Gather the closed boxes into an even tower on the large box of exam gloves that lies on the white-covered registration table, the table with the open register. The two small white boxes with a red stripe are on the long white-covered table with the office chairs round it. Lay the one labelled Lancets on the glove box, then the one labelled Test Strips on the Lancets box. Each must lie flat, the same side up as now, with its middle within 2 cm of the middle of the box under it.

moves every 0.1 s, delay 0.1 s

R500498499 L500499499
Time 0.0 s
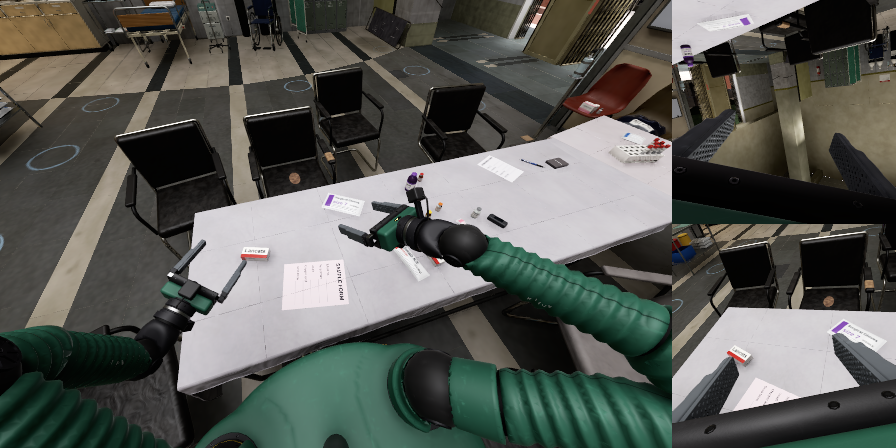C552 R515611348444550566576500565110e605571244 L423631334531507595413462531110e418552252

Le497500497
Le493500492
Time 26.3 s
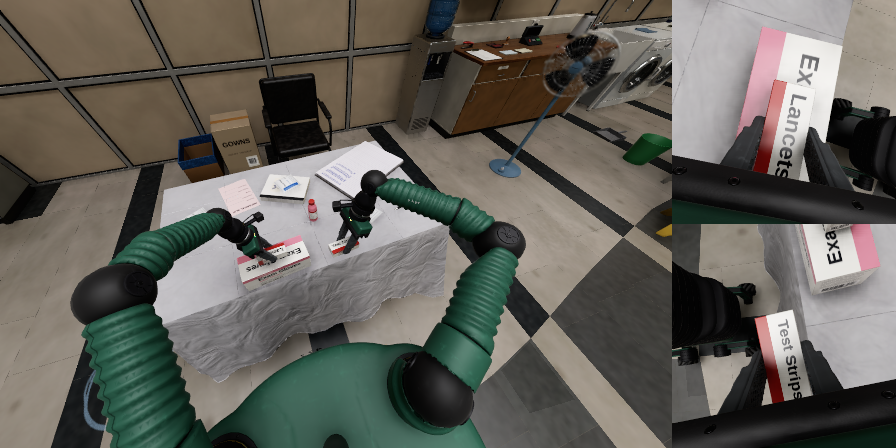C552 R506663357471595487459500591040e587599317 L440683362533593515541500409045e417580283

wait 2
L500500499
L501502498499500500500
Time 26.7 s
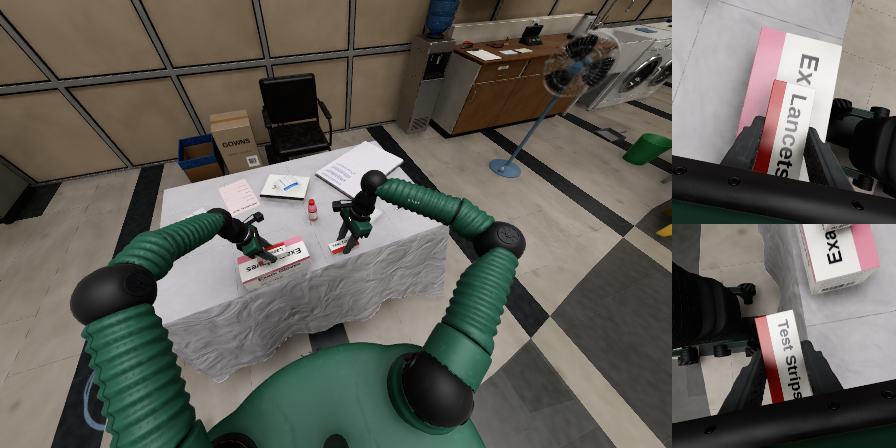C552 R506663357471595487459500591040e588599317 L440683362533593515541500409045e417580283

L500503498
L500503499
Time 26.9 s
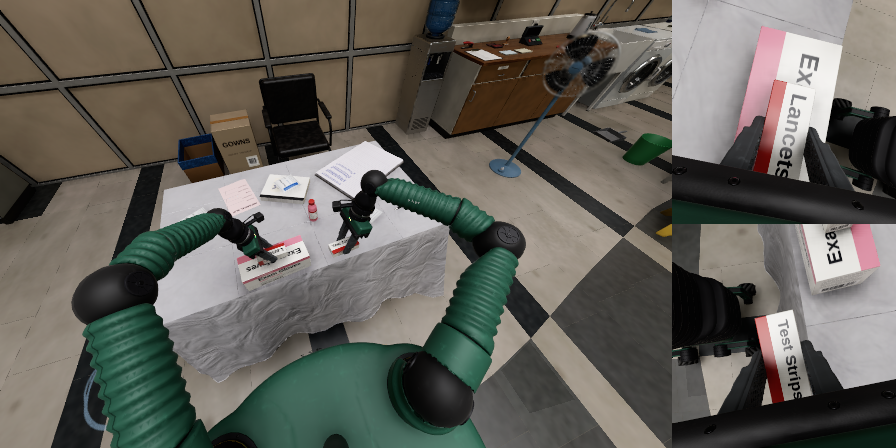C552 R506663357471595487459500591040e588599317 L440684362533593514541499409045e417581284

L499504499
L499498498
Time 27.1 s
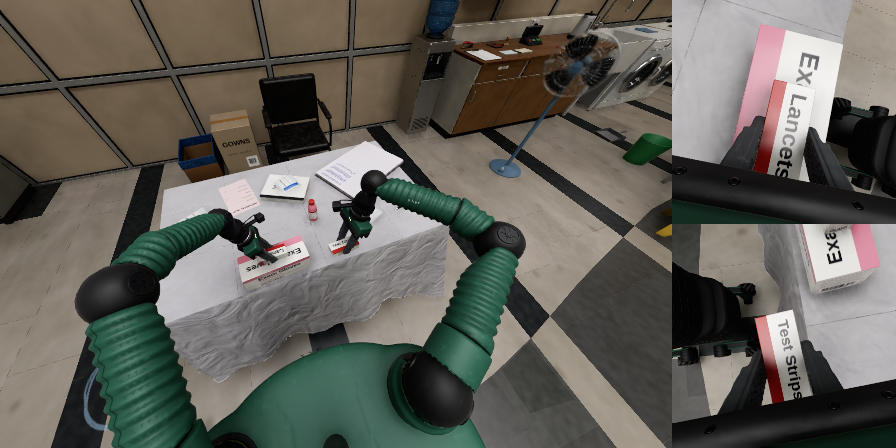C552 R506663357471595487459500591040e588599317 L440684362533593515541500409045e417581284

hold
L500498499
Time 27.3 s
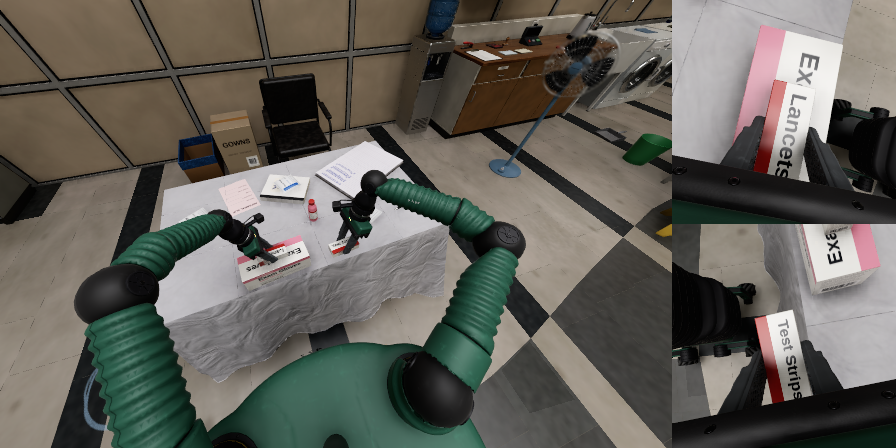C552 R506663357471595487459500591040e588599317 L440684362533593515541500409045e417581284

hold
hold
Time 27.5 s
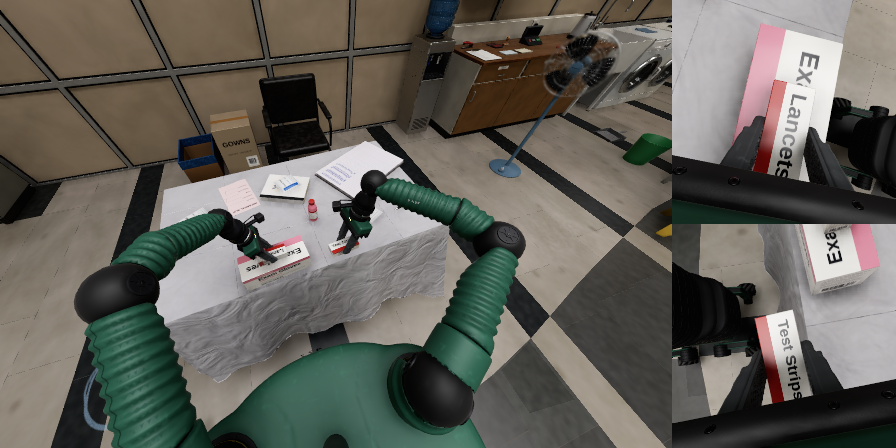C552 R506663357471595487459500591040e587599317 L440684362533593514541499409045e417581284

hold
L500499499500500500531
hold
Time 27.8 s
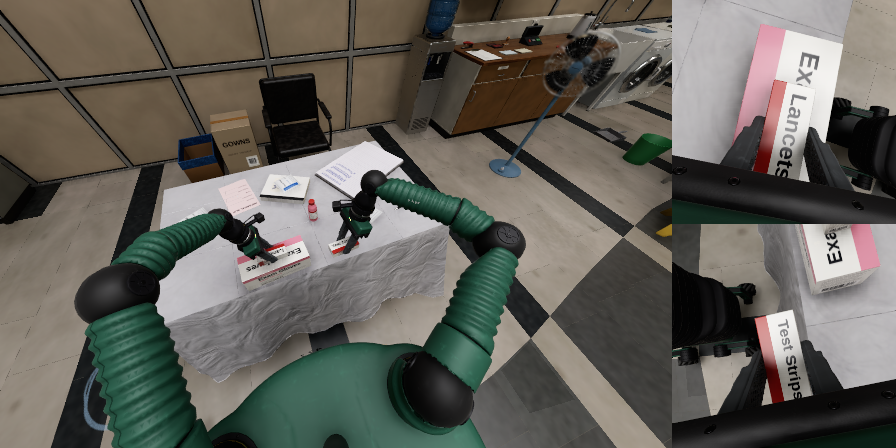C552 R506663357471595487459500591040e588599317 L440684362533593514541500409045e417581284

hold
hold
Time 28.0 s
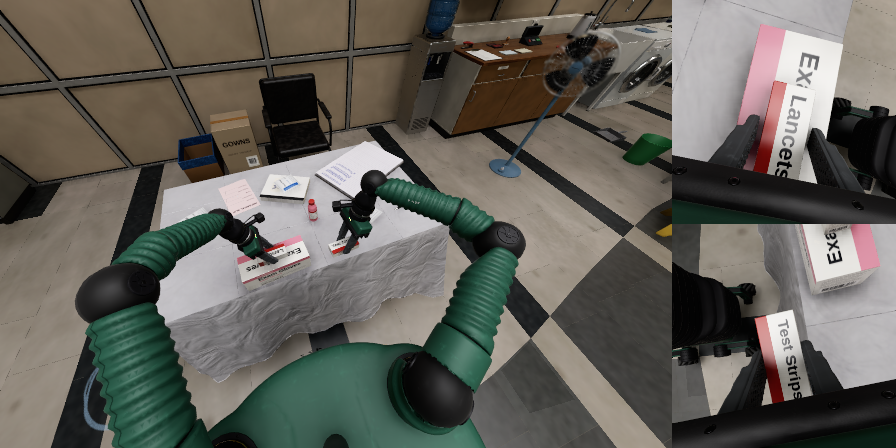C552 R506663357471595487459500591040e588599317 L440684362533593514541499409072e417581284

hold
hold
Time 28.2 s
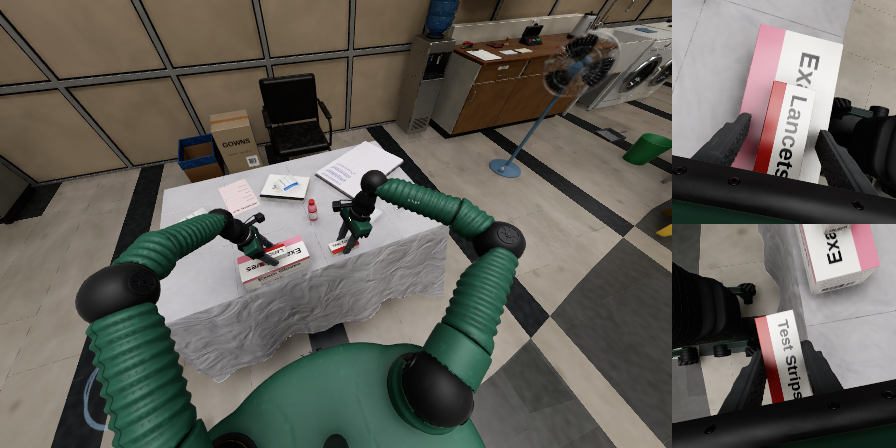C552 R506663357471595487459500591040e588599317 L440684362533593514541499409076e417581284

L497493497501500500534
L490480493
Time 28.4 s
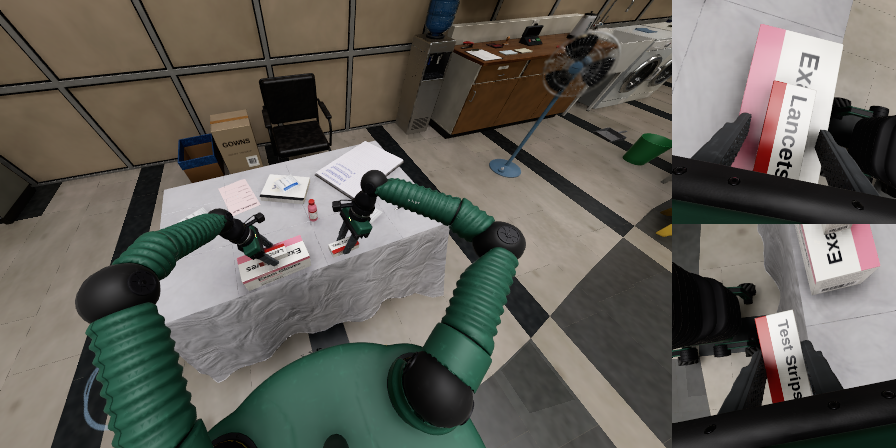C552 R506663357471595487459500591040e588599317 L440684362533593515541500409085e417580283

L482468489
L473464483
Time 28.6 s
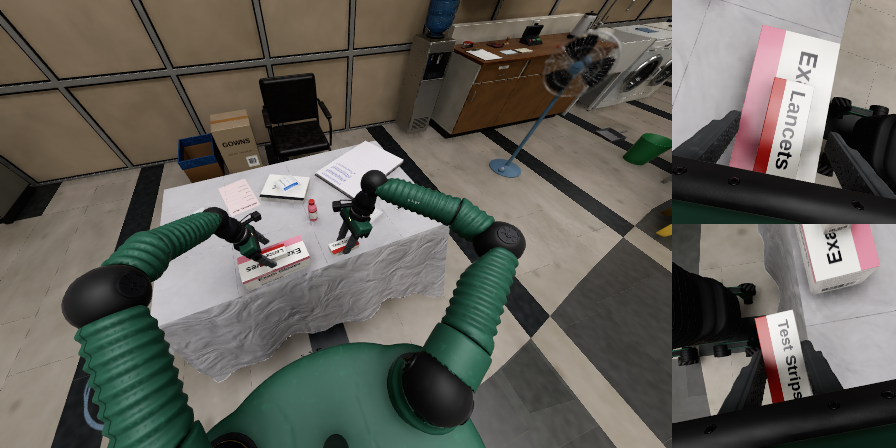C552 R506663356471595487459500591040e587599317 L436677360533593515541500409110e416576280

L467466478
L463471475
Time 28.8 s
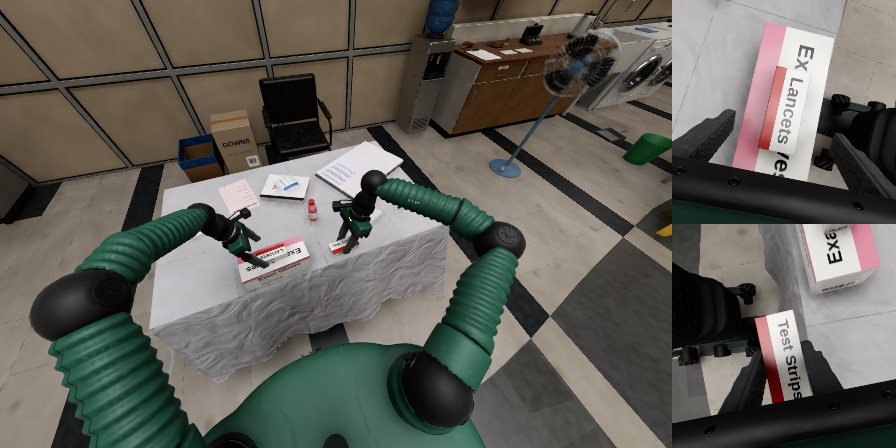C552 R506663357471595487459500591040e587599317 L430670356533593515541501409110e413572275

L461476473
L460480471
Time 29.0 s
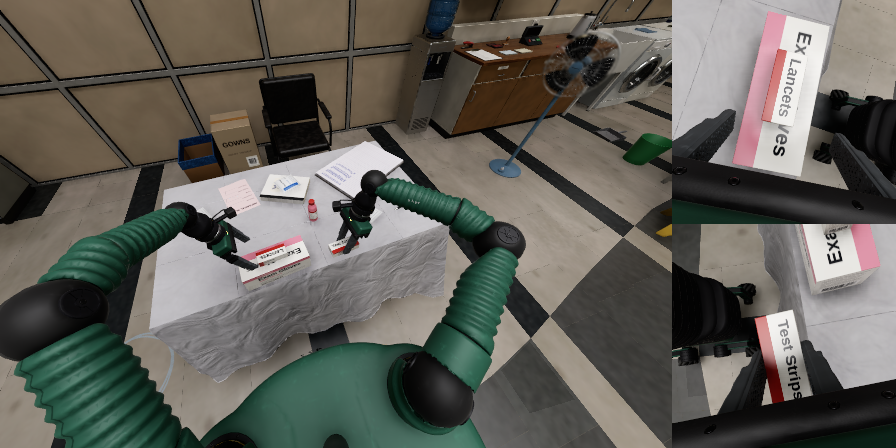C552 R506663357471595487459500591040e588599317 L422665350533593516541501409110e411568269

L459483471
L459486470
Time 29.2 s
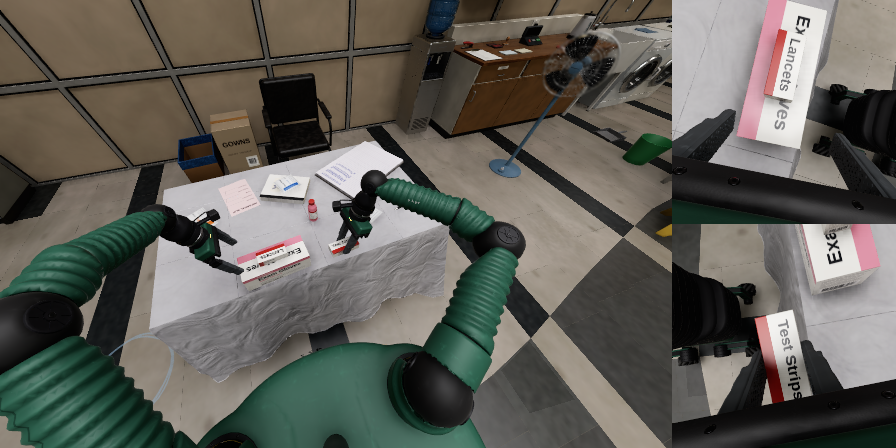C552 R506663357471595487459500591040e588599317 L413662345533593516541501409110e408566264

L459488471
L461491472
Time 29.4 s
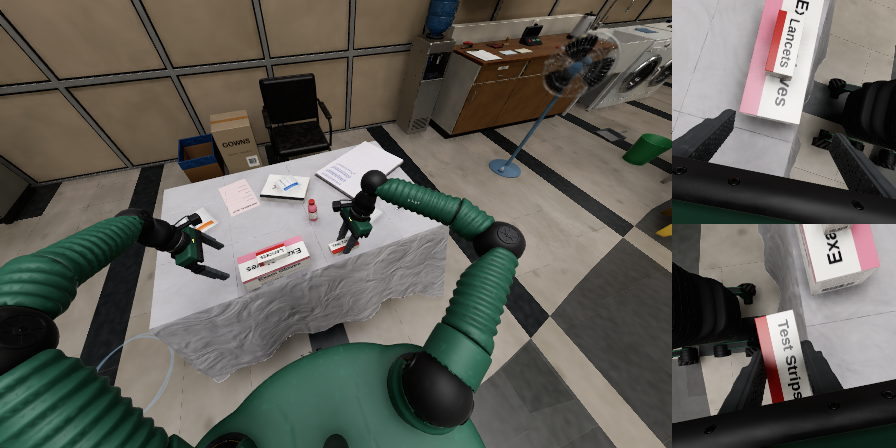C552 R506663357471595487459500591040e588599317 L402659337533593515541501409110e406565260

L468493477
L482496486
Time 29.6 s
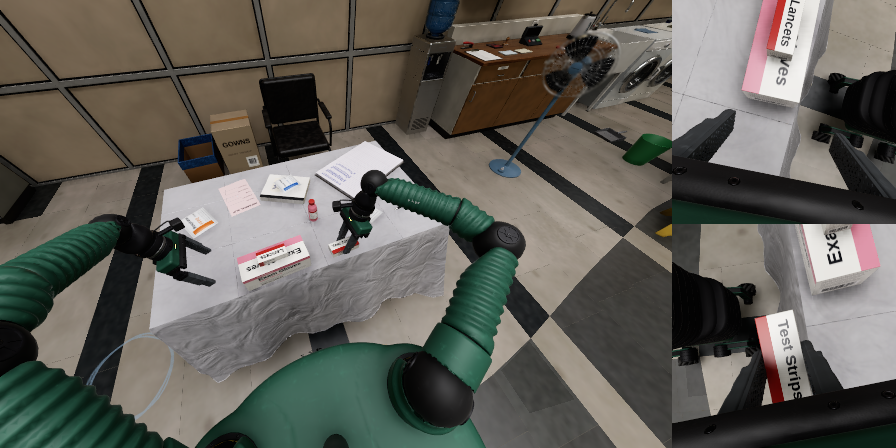C552 R506663357471595487459500591040e588599317 L397658334533593515541500409110e404565257

hold
hold
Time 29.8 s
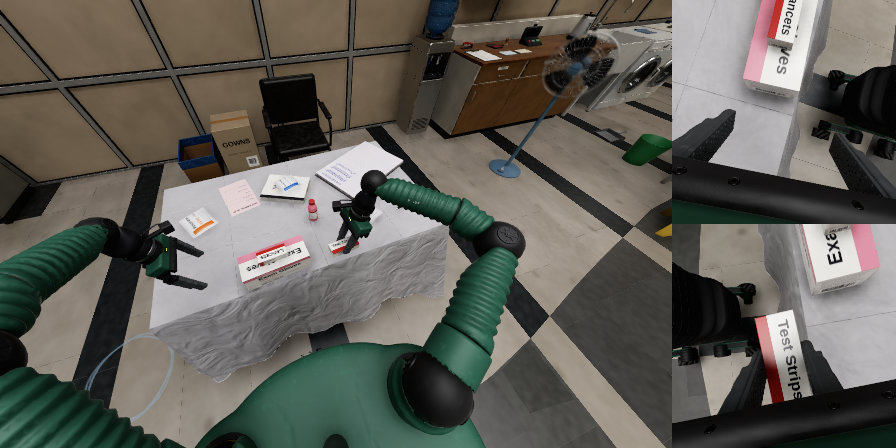C552 R506663357471595487459500591040e588599317 L396658333533593515541500409110e403565256

hold
hold
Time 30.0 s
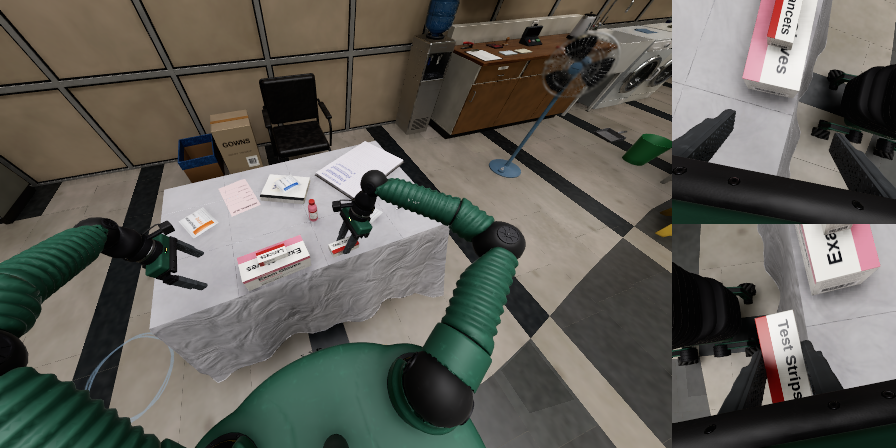C552 R506663357471595487459500591040e588599317 L396658333533593515541500409110e403565256

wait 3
L501498500
hold
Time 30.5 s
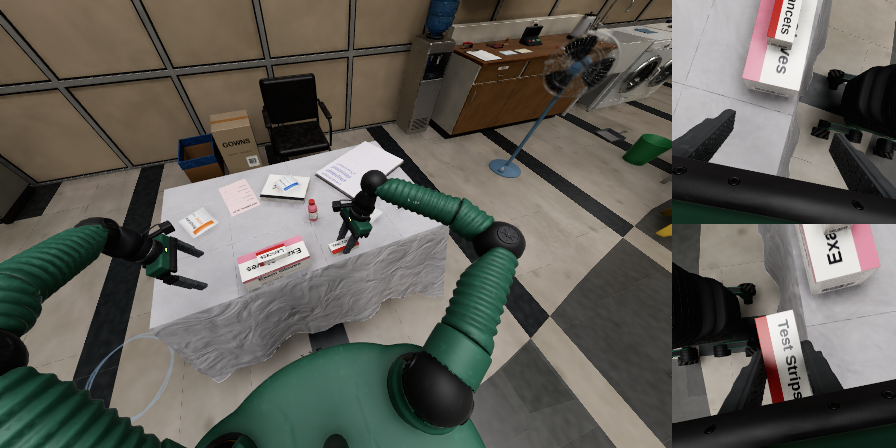C552 R506663357471595487459500591040e588599317 L396658333533593515541500409110e403565256

hold
R488498500
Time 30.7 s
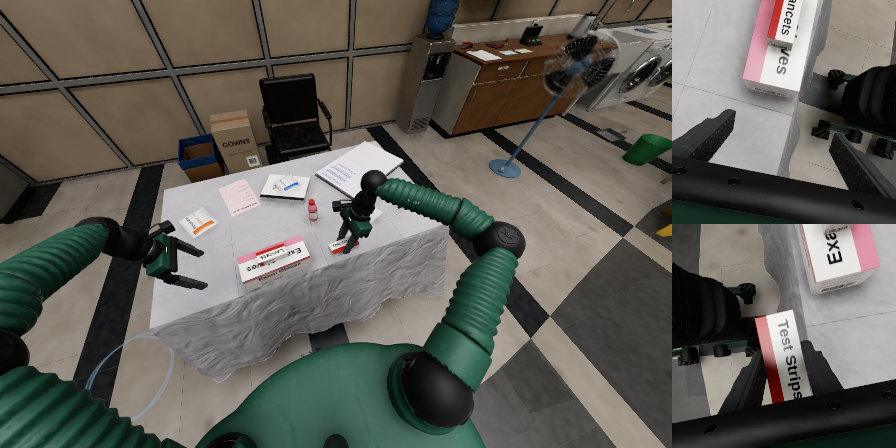C552 R506663357471595487459500591040e588599317 L396658333533593515541500409110e403565256

R476499500
R464499501
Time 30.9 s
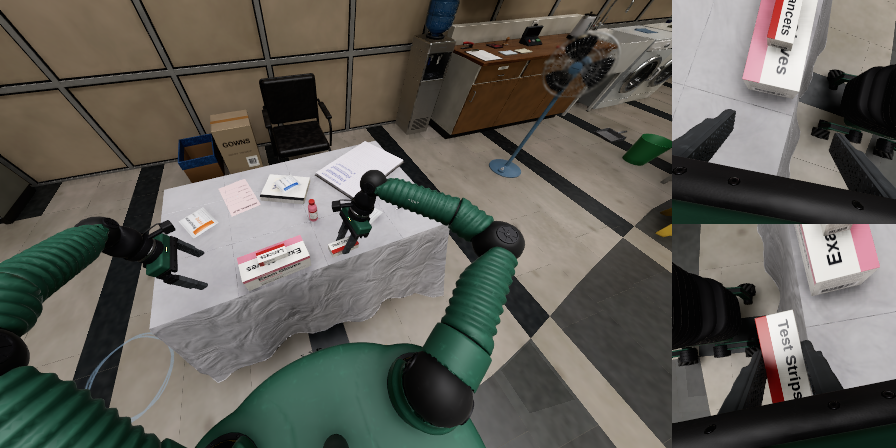C552 R503663357471595487459500591040e584598320 L396658333533593515541500409110e403565256

R457499502
R452499502
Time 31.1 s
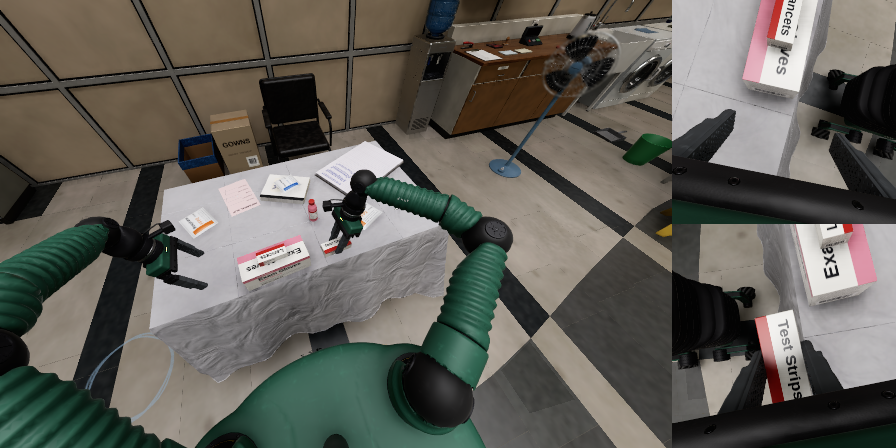C552 R495663357472595487459501591040e577598323 L396658333533593515541500409110e403565256

R450499502
R449500502501501500500
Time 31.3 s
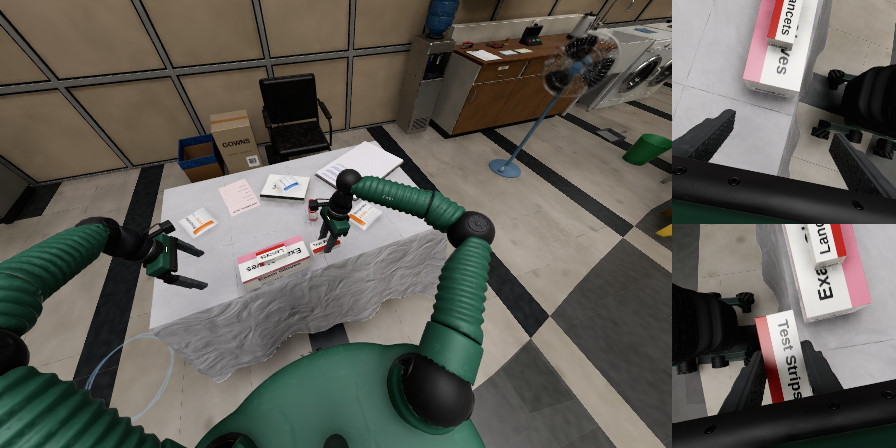C552 R485664358472595486459501591040e569598327 L396658333533593515541500409110e403565256

R449500502
R450501502
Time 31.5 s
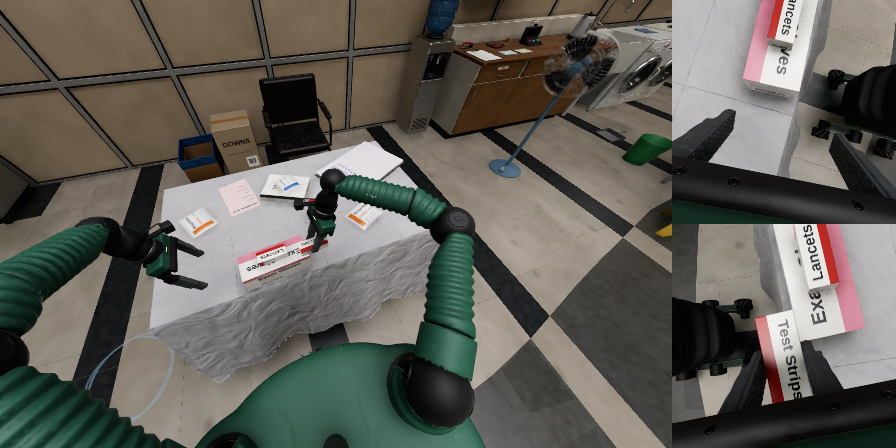C552 R474664359472595486459501591040e559599330 L396658333533593515541500409110e403565256

R450503502
R450506502
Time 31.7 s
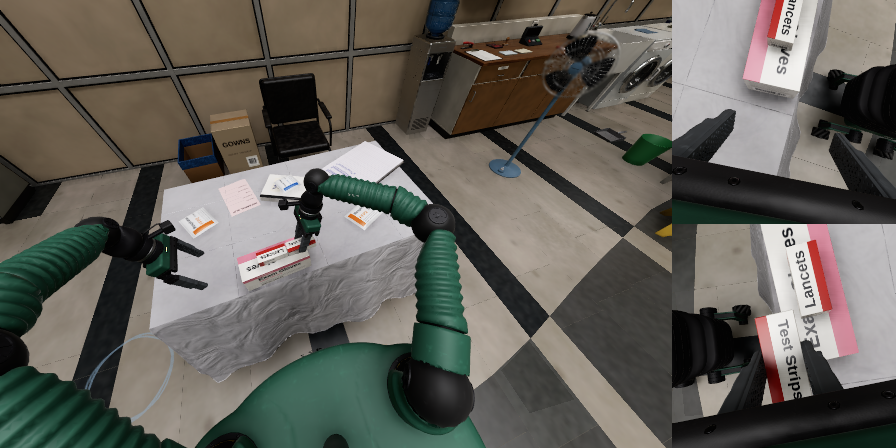C552 R463665359472595486459501591040e549600332 L396658333533593515541500409110e404564256

R452508502
R458512502
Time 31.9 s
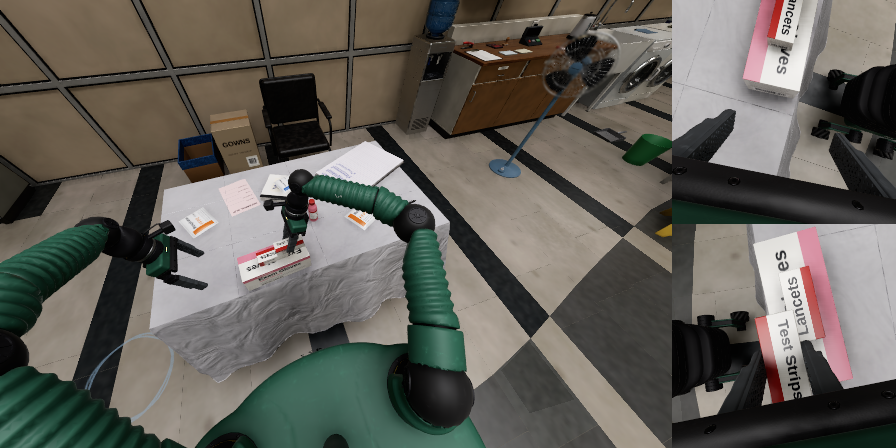C552 R453666360472595486459501591040e538602332 L396658333533593515541500409110e404564256

R466515502
R478517501
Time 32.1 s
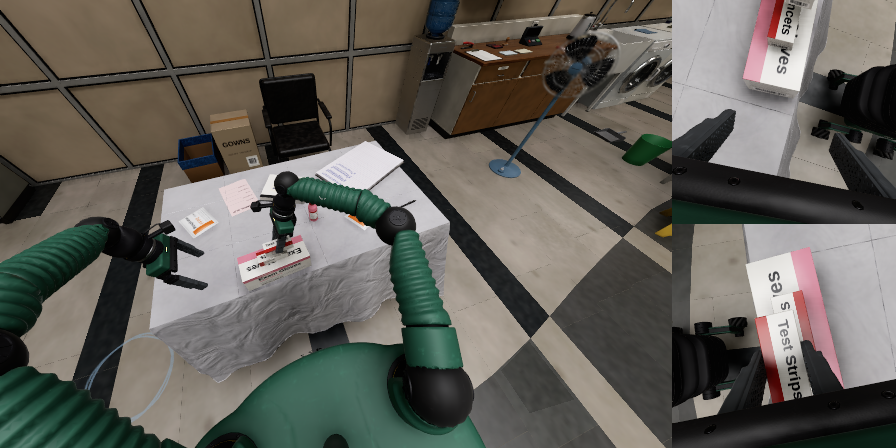C552 R444669361472595486459501591040e530604332 L396658333533593515541500409110e404564256

R489515501
R497509500501501501500
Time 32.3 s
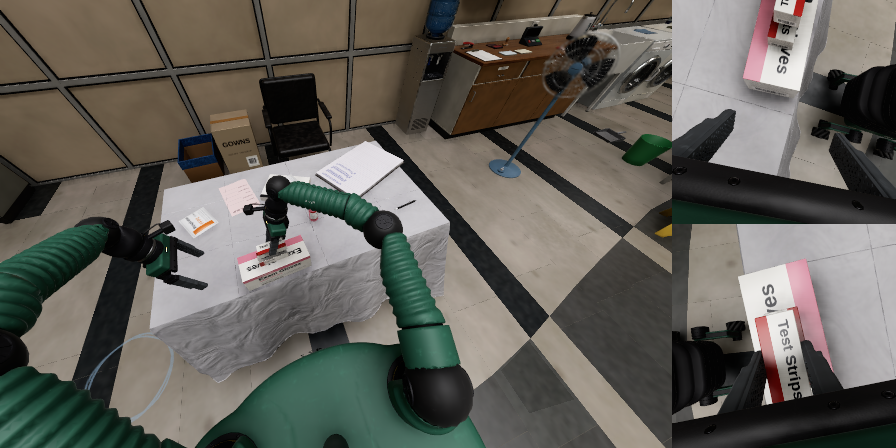C552 R440673361472595487459501591040e528606331 L396658333533593515541500409110e404564256

R501502500
hold
